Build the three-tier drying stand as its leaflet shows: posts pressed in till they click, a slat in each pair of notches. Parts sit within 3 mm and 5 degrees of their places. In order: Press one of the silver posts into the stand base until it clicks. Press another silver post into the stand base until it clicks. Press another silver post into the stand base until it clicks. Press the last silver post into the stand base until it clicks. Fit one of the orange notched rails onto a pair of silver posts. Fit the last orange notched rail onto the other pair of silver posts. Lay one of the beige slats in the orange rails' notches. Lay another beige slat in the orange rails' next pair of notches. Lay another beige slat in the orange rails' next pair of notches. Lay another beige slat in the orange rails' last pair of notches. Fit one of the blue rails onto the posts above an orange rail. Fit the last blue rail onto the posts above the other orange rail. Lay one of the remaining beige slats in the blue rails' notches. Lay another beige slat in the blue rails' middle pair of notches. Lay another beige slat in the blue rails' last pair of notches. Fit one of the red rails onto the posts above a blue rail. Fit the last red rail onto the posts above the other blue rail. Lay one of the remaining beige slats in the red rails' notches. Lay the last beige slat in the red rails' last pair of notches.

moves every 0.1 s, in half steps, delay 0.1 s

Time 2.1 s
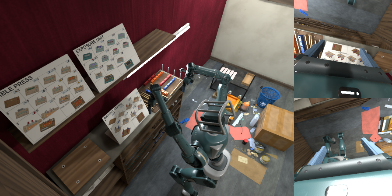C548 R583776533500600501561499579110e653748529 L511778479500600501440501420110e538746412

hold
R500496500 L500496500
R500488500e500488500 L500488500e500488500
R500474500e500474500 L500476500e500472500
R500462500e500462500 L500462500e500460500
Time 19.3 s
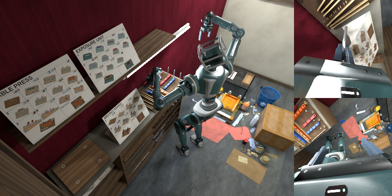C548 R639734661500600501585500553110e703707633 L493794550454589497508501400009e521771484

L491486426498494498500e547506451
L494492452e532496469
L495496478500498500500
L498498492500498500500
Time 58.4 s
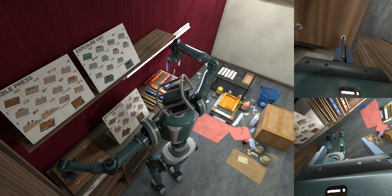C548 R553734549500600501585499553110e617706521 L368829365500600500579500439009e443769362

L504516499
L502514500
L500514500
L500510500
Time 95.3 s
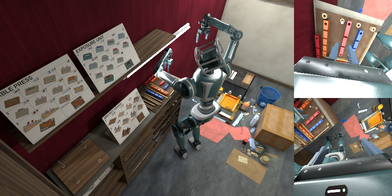C548 R631734651500600501585499553110e695706623 L553817652500600499579499439028e525768579

L524514565
L514510540
L504506520
hold
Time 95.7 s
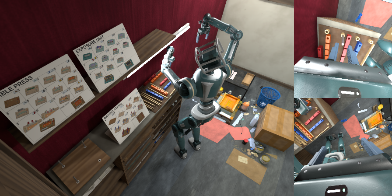C548 R631734651500600501585499553110e695706623 L558820664500600500579500439028e542768590

hold
hold
hold
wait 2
L500512500
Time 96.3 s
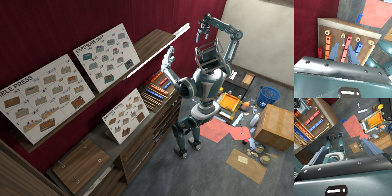C548 R631734651500600501585499553110e695706623 L557820664500600500579500439028e543768590

L500528498502500500500
L497546496
L498558498502500500500
L500556500
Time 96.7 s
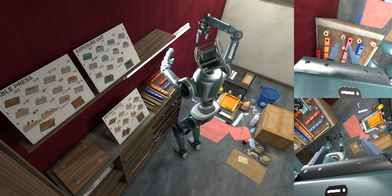C548 R631734651500600501585499553110e695706623 L557827664500600501579501439028e541771590

L500546500
L500528500
L500518500
L500510500
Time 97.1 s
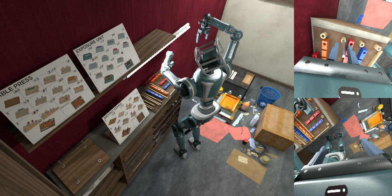C548 R631734651500600501585499553110e695706623 L557836664500600502579501439028e542776590

L500504500
hold
L500500500500500500472
hold
L500500500
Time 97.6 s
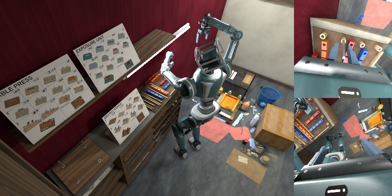C548 R631734651500600501585499553110e695706623 L557837664500600502579501439028e542777590

hold
hold
hold
hold
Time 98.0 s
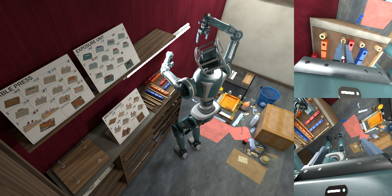C548 R631734651500600501585499553110e695706623 L557837664500600502579501439009e542777590

hold
L498484500
L498466500
L498446500
L497438495
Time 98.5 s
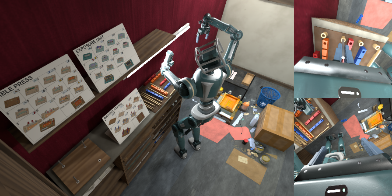C548 R631734651500600501585499553110e695706623 L557832664501600502579501439008e541775589

L488446474
L479460449
L465480419
L458494396
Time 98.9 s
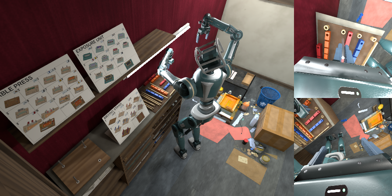C548 R631734651500600501585500553110e695706623 L554822657500600502579502439008e534770585

L453502381
L450502378
L450500376
L451498373
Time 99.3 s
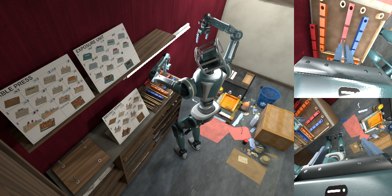C548 R631734651500600500585500553110e695706623 L544822632500600503579502439008e513771567

L451496373
L450496376496500501500
L450496376
L450496376
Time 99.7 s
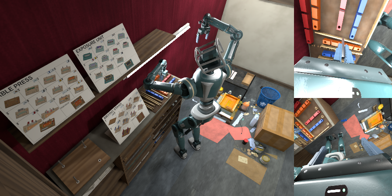C548 R631734651500600501585500553110e695706623 L534820606499600502579502439008e501771542

L451496373
L452494375
L450494376498500498500
L450496376
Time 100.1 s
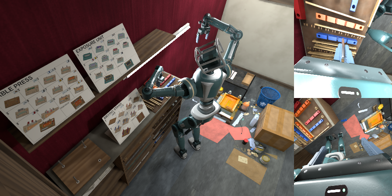C548 R631734651500600500585500553110e695706623 L524819580499600502579501439008e498770513

L452496375
L451494373
L454494375
L454494379e585490386
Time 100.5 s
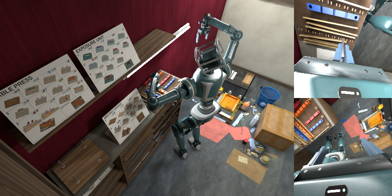C548 R631734651500600500585500553110e695706623 L513818553500600501579501439008e508767481

L459496392e583496407
L467496409498500498500e570498432
L476498435e548500457
L484498461e531498473
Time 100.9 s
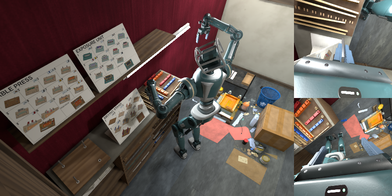C548 R631734651500600501585500553110e695706623 L506817532501600501579500439008e525766461

L492500481
hold
hold
hold
B500501500
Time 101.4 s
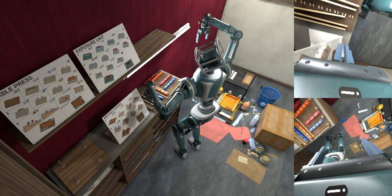C548 R631734651500600501585499553110e695706623 L504817528500600500579500439008e529765458

B499503500
B498506500
B496509500
B495513500
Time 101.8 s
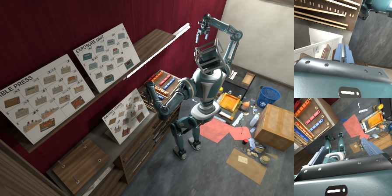C548 R630734650500600501585500553110e694706622 L503817527500600500579500439008e528765457

B494516500
B494519499
B492522499
B491524499
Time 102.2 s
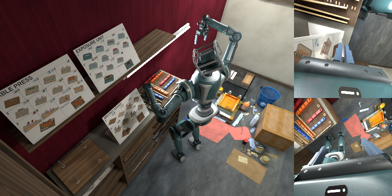C548 R626734644500600501585500553110e690706616 L499817521500600500579500439008e524765452

L500500498 B490527500
B490529500
B489531500
B488533499
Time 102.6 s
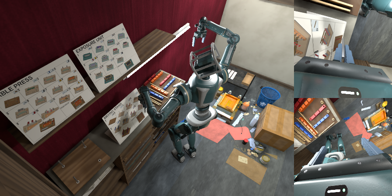C548 R618734634500600501585500553110e683706607 L491817511500600500579500439008e517765442

B487535499
B487537499
B486538499
B486539499
